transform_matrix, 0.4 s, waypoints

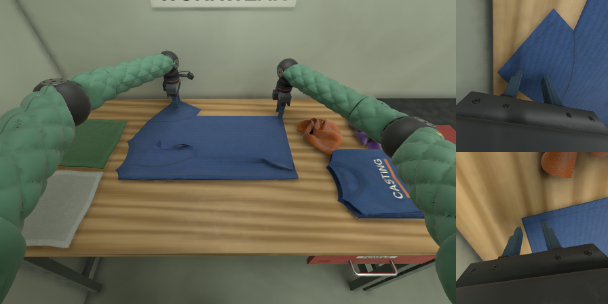R 978 -244 835, -6 0 -100, -100 0 6, 40. L 1051 248 838, 0 -1 -100, -100 0 0, 40. Base. Head 0 48. Camera 148 0 1503, 66 0 -75, 0 -100 0
right matrix: 0.002 -0.998 -0.063 0.978 -1.000 -0.002 0.000 -0.244 0.000 0.063 -0.998 0.835; gripper: 0.040
left matrix: 0.005 -1.000 -0.004 1.051 -1.000 -0.005 -0.005 0.248 0.005 0.004 -1.000 0.838; gripper: 0.040
base: 0.000 0.000 0.000
head: -0.002 0.839

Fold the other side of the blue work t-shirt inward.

right matrix: 0.002 -0.999 -0.054 0.983 -1.000 -0.002 -0.001 -0.244 0.001 0.054 -0.999 0.816
left matrix: 0.005 -1.000 -0.001 1.053 -1.000 -0.005 -0.003 0.249 0.002 0.001 -1.000 0.818
